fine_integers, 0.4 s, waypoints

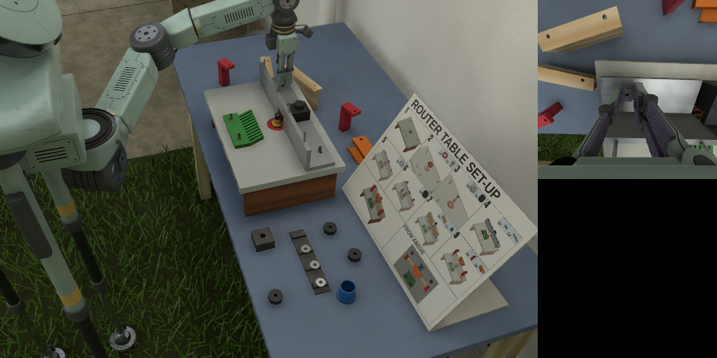R 761 313 170, 1 0 -100, 3 -100 0, 20. Base. Camera 344 -894 1030, 21 67 -71, 96 -29 1
76068,31322,16969,31384,477,95,2026,0,0,0

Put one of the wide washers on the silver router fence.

76074,31332,16093,31382,488,101,1510,19,20,0
